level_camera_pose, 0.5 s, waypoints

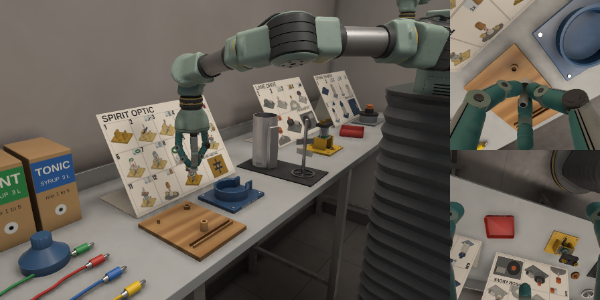R 735 86 1442, 0 100 0, -79 0 -61, 142, tips 0 -82 147, 71 41 147, -71 41 147. L -87 316 843, 0 100 0, 76 0 65, 7, tips 0 10 146, 11 -6 147, -10 -6 147. Base. Camera 458, 0 32 95, 100 1 0
R684521611500600500421500439142t500500500i500500500m500500500 L478579461500600500576500565007t500500500i500500500m500500500 B500500500

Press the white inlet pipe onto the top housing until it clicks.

R684522611500600500421500439142 L503561486500600501575500566000t500488494i481510488m517510489
